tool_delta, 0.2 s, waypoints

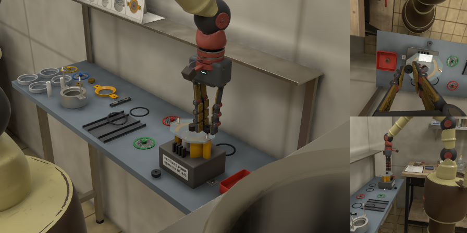R 81 582 1031, 0 100 0, -79 0 62, 24. Camera 748, 0 48 88, 100 0 0

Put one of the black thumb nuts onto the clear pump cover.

R500501505500500388496
